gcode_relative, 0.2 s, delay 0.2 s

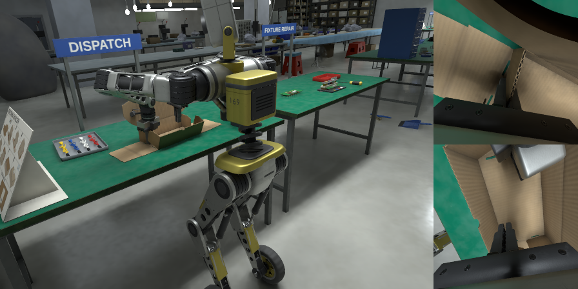R 406 3 106, 8 0 -100, 100 4 8, 3. L 465 145 16, 11 3 -99, 28 -96 1, 3. Base. Camera -732 777 552, 68 -61 -40, -68 -73 -4

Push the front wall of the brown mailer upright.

T1 G91 G1 X-29.3 Y1.2 Z-26.4 A0.3 B-1.4 C0.0 S0.0
T2 G91 G1 X0.0 Y0.0 Z0.0 A0.0 B0.0 C0.0 S4.5
